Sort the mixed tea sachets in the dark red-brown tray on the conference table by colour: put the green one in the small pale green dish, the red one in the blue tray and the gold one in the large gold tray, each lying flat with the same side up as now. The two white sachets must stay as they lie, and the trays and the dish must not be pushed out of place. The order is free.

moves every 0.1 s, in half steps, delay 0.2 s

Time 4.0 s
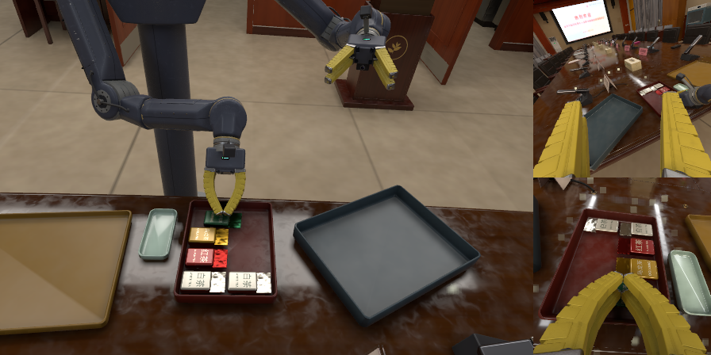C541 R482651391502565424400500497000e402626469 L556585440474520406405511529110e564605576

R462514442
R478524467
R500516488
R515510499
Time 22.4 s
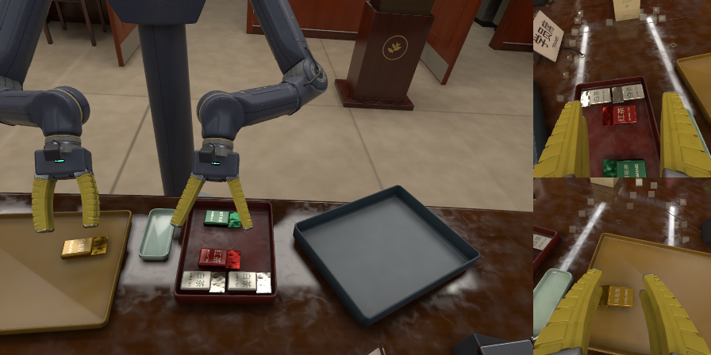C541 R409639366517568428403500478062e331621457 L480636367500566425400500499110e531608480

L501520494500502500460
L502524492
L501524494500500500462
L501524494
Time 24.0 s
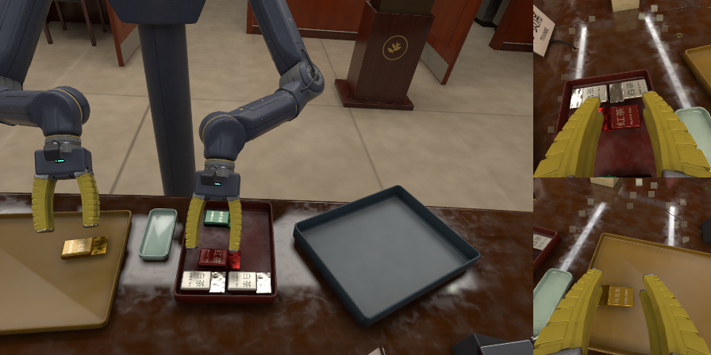C541 R409639366517568428403500478062e331621457 L480647364499566425400500501065e529610480

L500528500
L498516500
L500506500
hold
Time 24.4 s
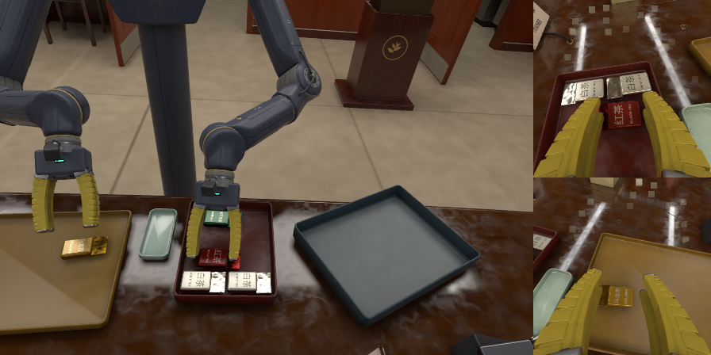C541 R409639366517568428403500478062e331621457 L480654364499566425400500501065e527612481

L502500500500500500479
hold
L500500500
hold
hold
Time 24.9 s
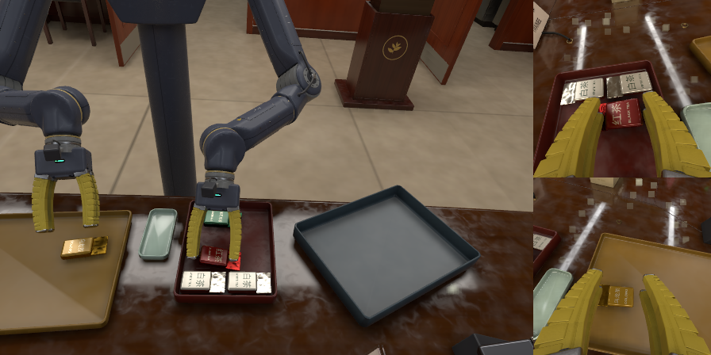C541 R409639366517568428403500478062e331621457 L480655364499566425400500501065e527612481

hold
hold
hold
hold
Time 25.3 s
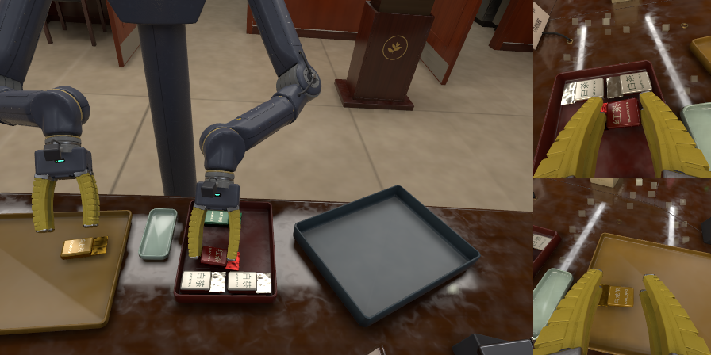C541 R409639366517568428403500478062e331621457 L480654364499566425400500501054e527612481

hold
L500498500
L500492500
L500486500
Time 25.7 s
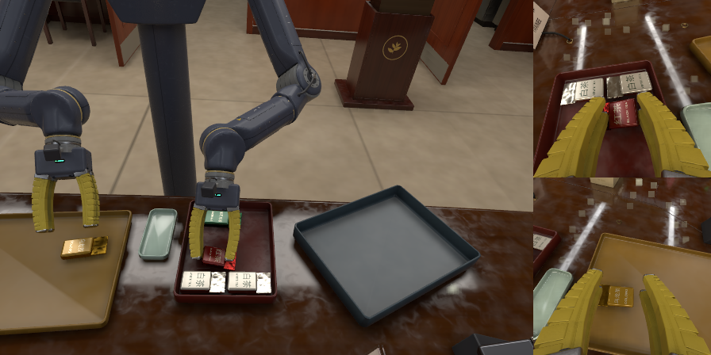C541 R409639366517568428403500478062e331621457 L480654364499566425400500501048e527612481

L500478500
L500470500
L500466500
L500470498
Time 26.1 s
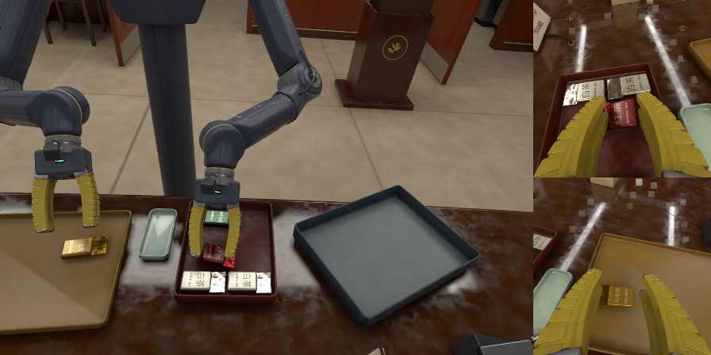C541 R409639366517568428403500478062e331621457 L480652364499566425400500501047e528611480

L500482498
L500494500
hold
hold
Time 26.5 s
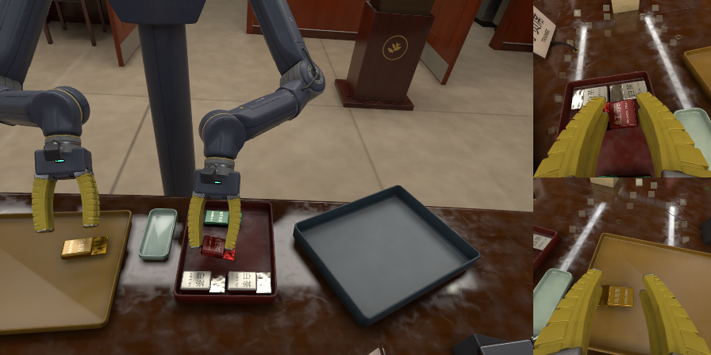C541 R409639366517568428403500478062e331621457 L480646364499566425400500501047e530609479

L522490502500498500500
L548478505500494500500
L573472510500490500500
R504500501500500500503 L589472511500488500500
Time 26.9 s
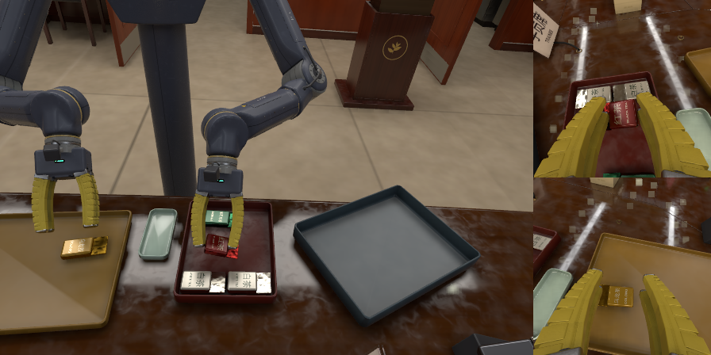C541 R409639366517568428403500478062e331621457 L483644364500566425400500500047e531608480

R521500508498502500500 L600478511500488500500
R546502517498504500500 L602488512500488500500
R568506527500508500500 L601496514500486500500e543490533
R583506532500510502500 L603498514500486500500e538492534
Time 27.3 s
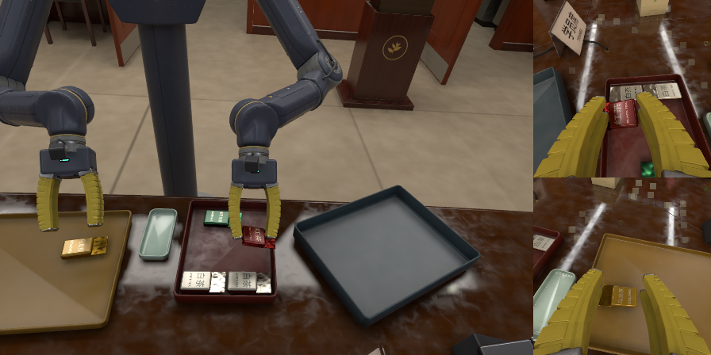C541 R412639368516567428402500479062e332621457 L503639367507566425400500491047e541604484

R591506536500510502500 L603500514500486500500
R591504534500510500500 L602500512500486500500
R591504534500510500500 L601500514498486500500
R591506536498510500500 L603500514498488500500
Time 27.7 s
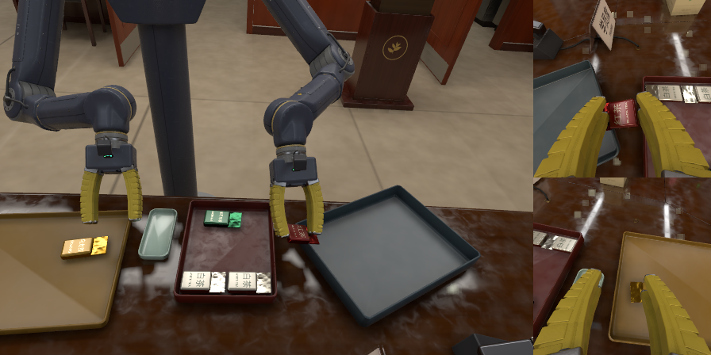C541 R431641375511567427401500485066e350627459 L526638369514566426402500481047e550601491

R593506536498510500497 L603504514500488500500
R591506536500510500500 L597508513500488500500
R591504536500510500500 L584528510500488498500
R591506536500510500500 L568546509500490498500
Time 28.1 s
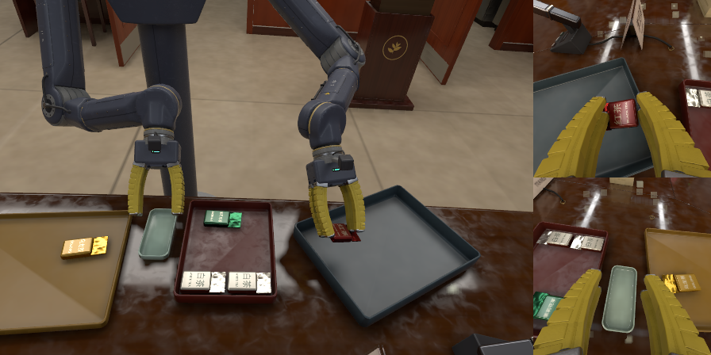C541 R451642382505567426400500493066e372630462 L548639372521566428404500472047e558597497

R591512534500508500500 L536550505
R585516533498508500500 L510544502
R566522527 L498542502
R545526519 L500538502500500500514
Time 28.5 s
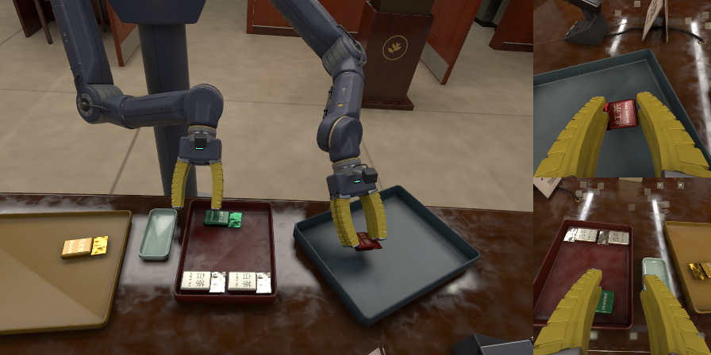C541 R471644389500567426400500500064e393628467 L561648373526566429406500466047e559597500

R521518508 L500522500
Le494510501
hold
hold
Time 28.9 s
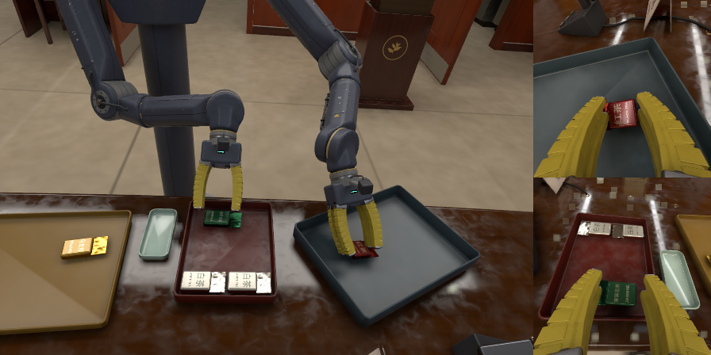C541 R479648393499566425400500502064e402627470 L561654374526566429406500466047e557600500

R500500500
hold
L500494500
L500488500
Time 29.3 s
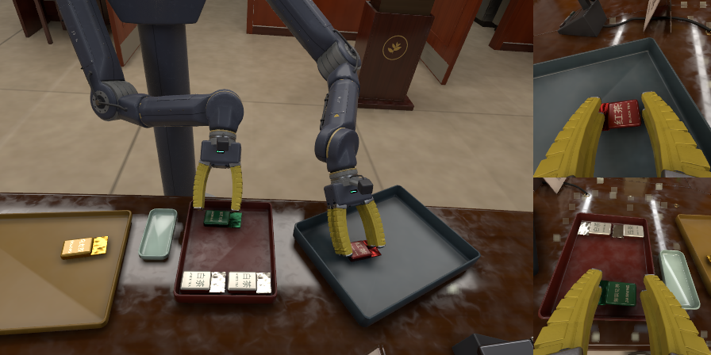C541 R479648393499566425400500501064e401627469 L560654374526566429406500466062e557601500

L500472500
L500456502
L496442511
L491436525498500500540
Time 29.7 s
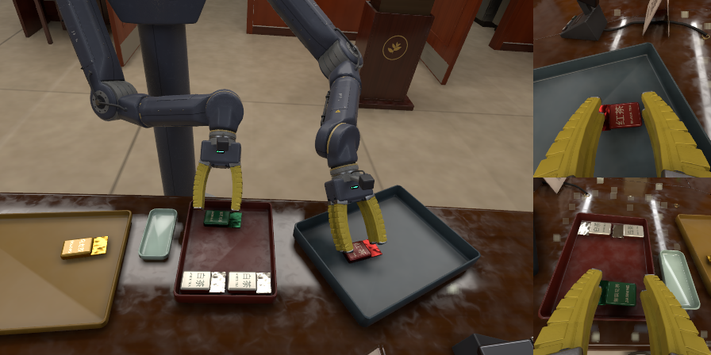C541 R479648393499566425400500501064e401627469 L560650374526566429406500466062e558600500

L484440542496500499540
L481446555496500499540
L478446563496500499540
L478448563496500499540
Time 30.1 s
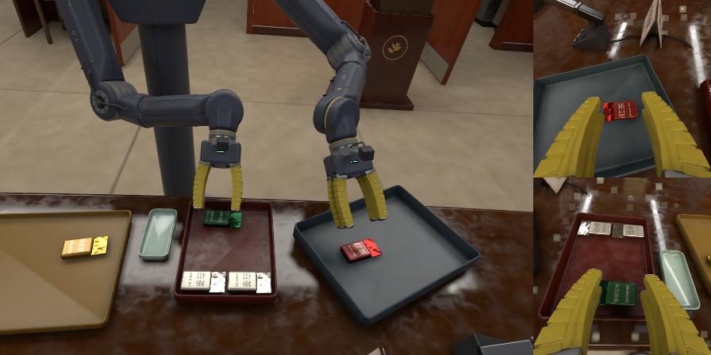C541 R479648393499566425400500501064e401627469 L558636381526564428406500466064e564596505

L482458551498500500529
L486470538498500500500
L492484519
hold
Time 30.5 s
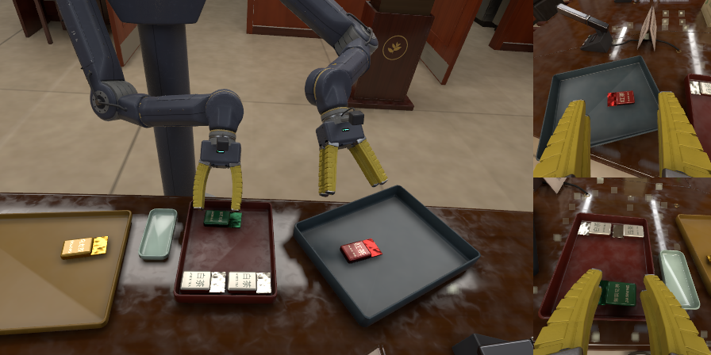C541 R479648393499566425400500501064e401627469 L553626393527562426406500466103e570593516

hold
hold
hold
R498514498
R496526497
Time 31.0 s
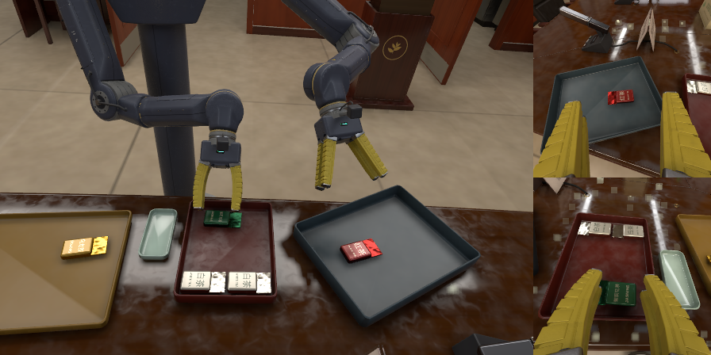C541 R479648393499566425400500501064e401627469 L553625395527561426406500466110e571592518

R496530497
R498524500
R498514500
hold
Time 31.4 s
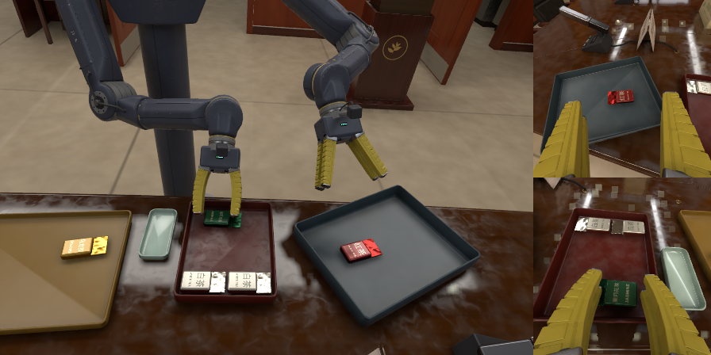C541 R479653392499566425400500501064e400627469 L553625394526561426406500466110e571592517

hold
R500500500500502500480
hold
hold
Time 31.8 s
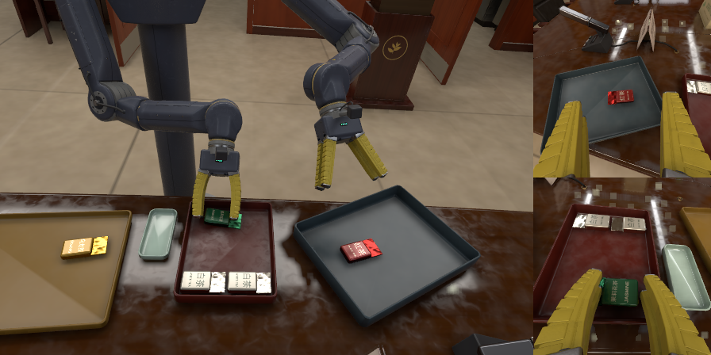C541 R478654392499566425400500501064e400627469 L553625394526561426406500466110e571592517

hold
hold
hold
hold
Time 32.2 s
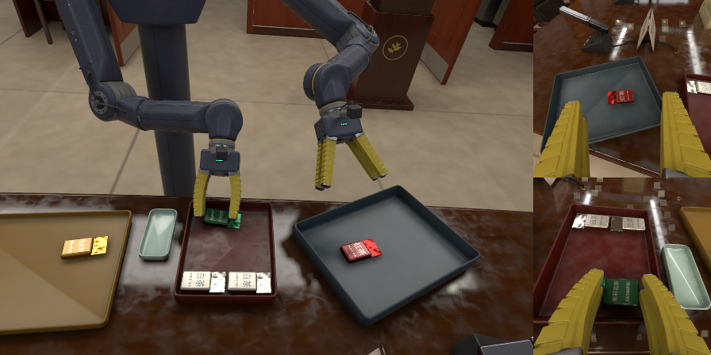C541 R478654392499566425400501502057e400627470 L553625394526561426406500466110e571592517

hold
R500498498
R500494498
R500486500
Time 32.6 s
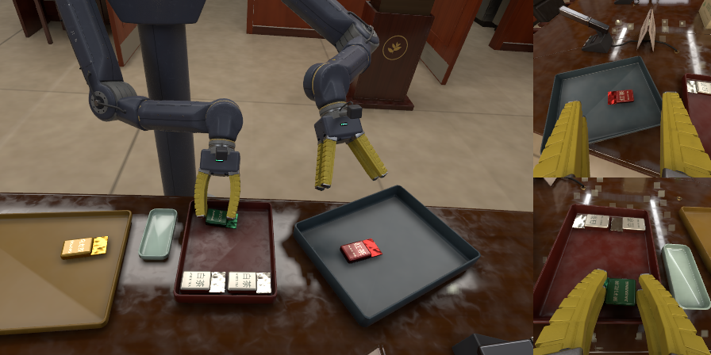C541 R478654392499566425400501502048e400627470 L553625394526561426406500466110e571592517

R500478502
R502470500
R500466500
R500468500
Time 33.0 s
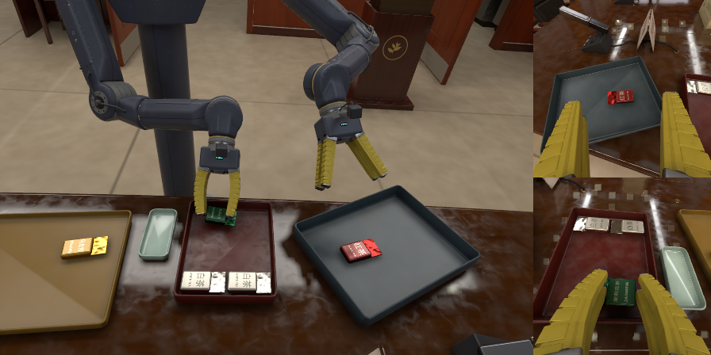C541 R478651392499566425400500502047e401627470 L553625394526561426406500466110e571592517

R500482500
hold
hold
R494496497500490500500
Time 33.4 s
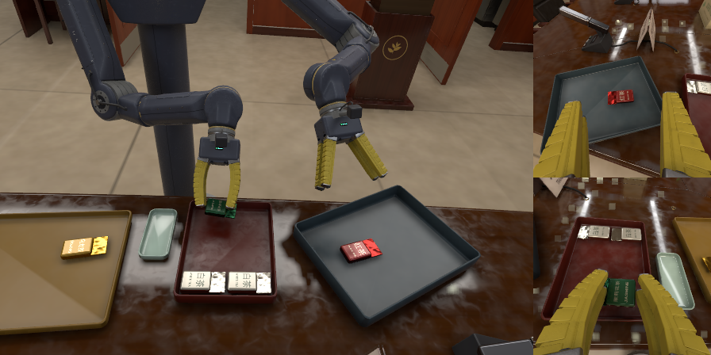C541 R478645392499566425400500502047e402626469 L553625394526561426406500466110e571592518

R489494494500478500500
R481492492500470500500
R480490490500464500500
R476488487502462500500
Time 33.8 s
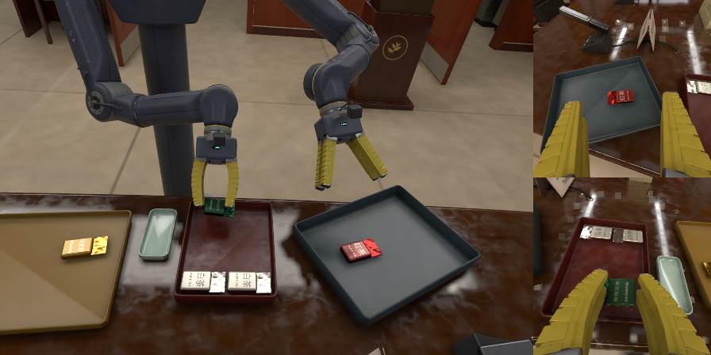C541 R477645392504566425400500494047e397627467 L553625394526561426406500466110e571592518

R476490489502462500500
R478492490500460500500
R476496489500460498500
R476496489502460498500
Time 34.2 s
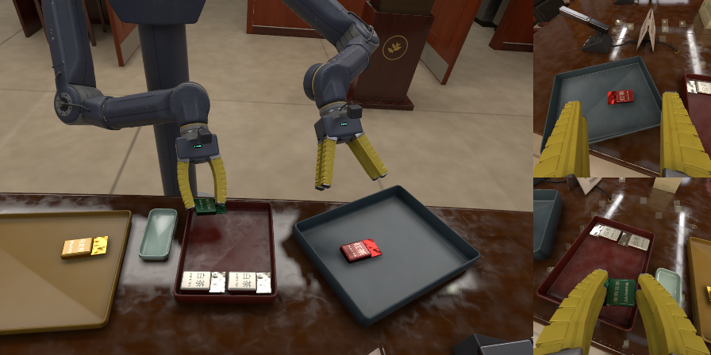C541 R472642390524566429405499467047e380626459 L553625394526561426406500466110e571592518

R478498490502460500500
R476498489500462500500
R476500489500462498500e427462466
R476500489502460498500e431456466
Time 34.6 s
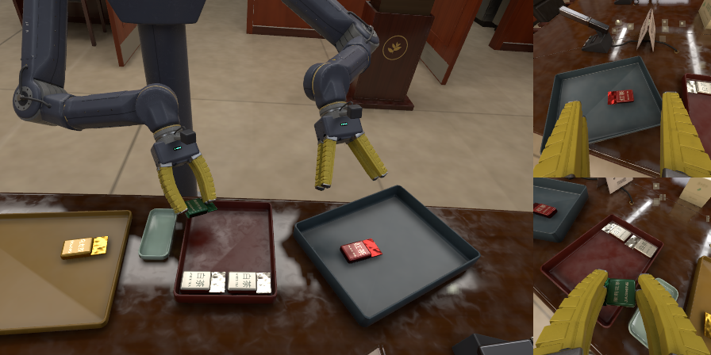C541 R467642387543566439419499441047e361620449 L553625394526561426406500466110e571592518

R476502489502460500500
R476502489500460500500
R476504489502460500500
R476504489502460500500
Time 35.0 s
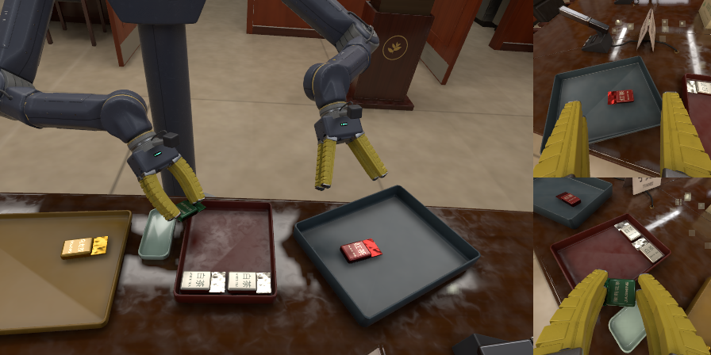C541 R462642385559567454439499421047e347611442 L553625394526561426406500466110e571592518

R477502491502462498500
R489500496500474498500e479446470
R498500500500486498500e490438466
R496502497500492500500e493432462
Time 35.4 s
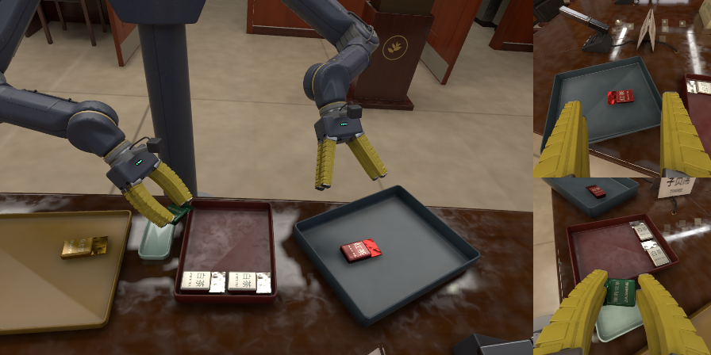C541 R457643384570567473464500407047e337599435 L553625394527561426406500466110e571592517

R494502497502492500500e497424461
R512502511502490498500e517404452
R519502516502490498500e537380446
R496504501502492502500e542366449
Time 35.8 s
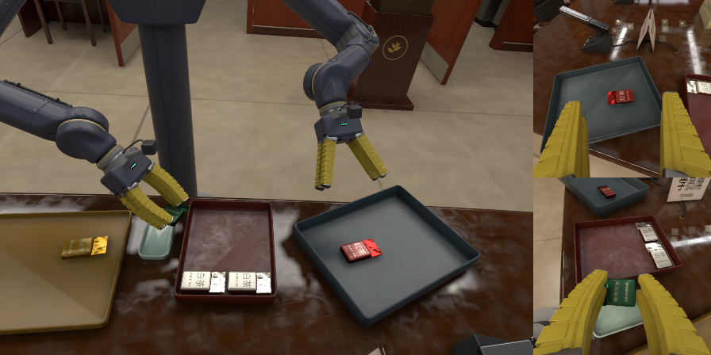C541 R456643383572566479472500404047e336585427 L553625394527561426406500466110e571592517

R472504484499496504500e545364458
R485506493500496502500e565380468
R501508504502494502500e586396476
R494504499502494502500e592402485
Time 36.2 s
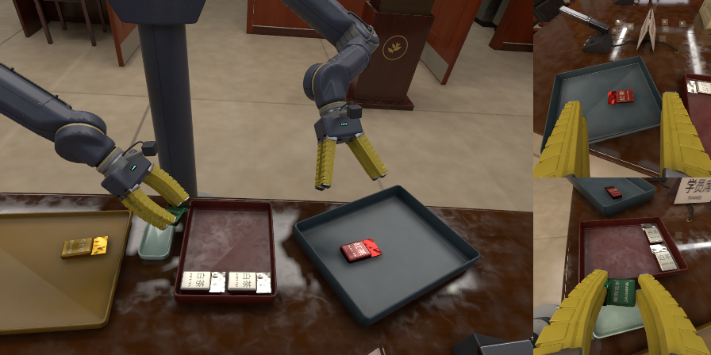C541 R456644384574565483477500403047e344559417 L553625394527561426406500466110e571592517

R478496486500494502500e576416494
R480498486498488502500e537460499
R487508493500484502500e508500500
R488514498500484502500e496516499
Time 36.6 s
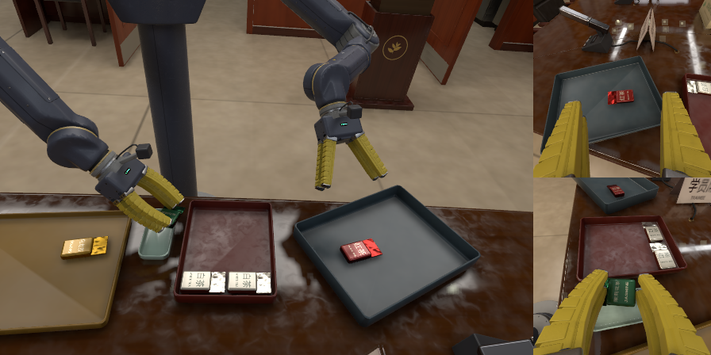C541 R454644382574566486481500402047e361538414 L553625394527561426406500466110e571592517

R488512498500482500500e496518499
R489514496500480500500e500520500
R487518495500480500500e504522501
R490514498500486500500e504518501
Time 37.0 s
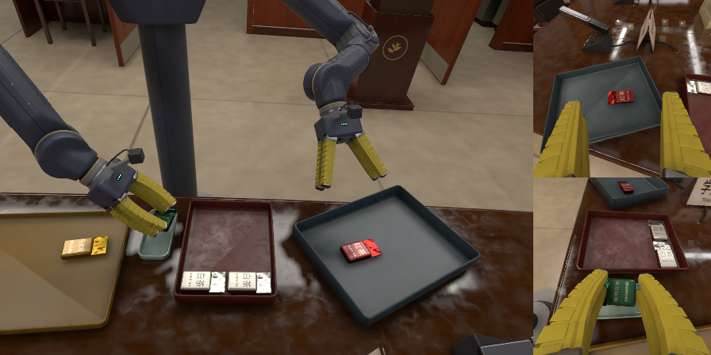C541 R451646381575566495494500400047e361540414 L553625395527561426406500466110e571592517

Re500508500
hold
hold
R502512500e496514501
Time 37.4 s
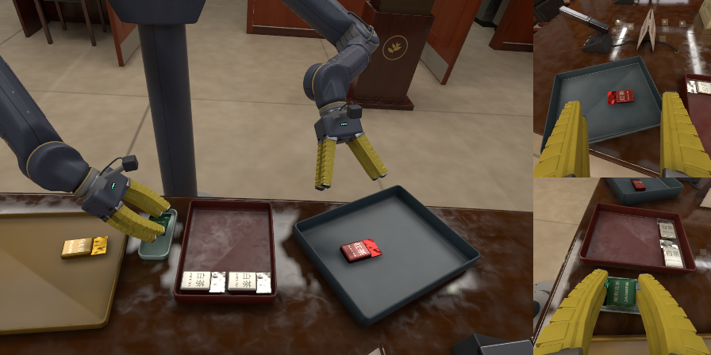C541 R449649381575566503504500400047e362543414 L553625394527561426406500466110e571592518

R500524500500502500500e489530502
R500526500e489532502
R500520500500502500514e493526503
R500512500e496514501
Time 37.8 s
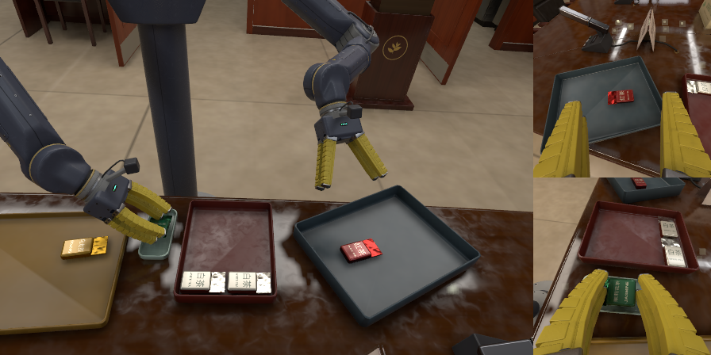C541 R449651381575566503504500400047e361546414 L553625394526561426406500466110e571592518

Re498506500
hold
hold
R500496500
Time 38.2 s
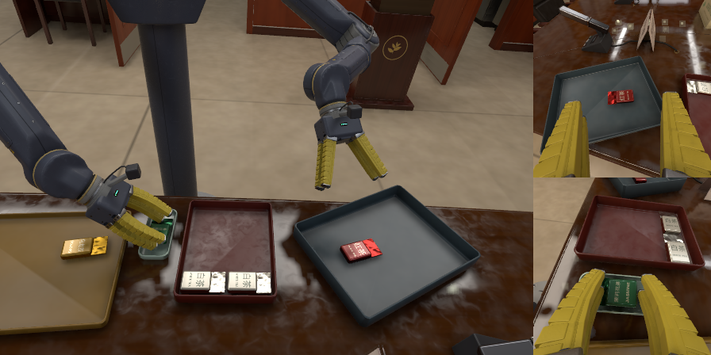C541 R449654381575566502503500400062e360550414 L553625394526561426406500466110e571592517

R500488500
R500472500e484482499
R498456500e476472499
R486444499e464462499
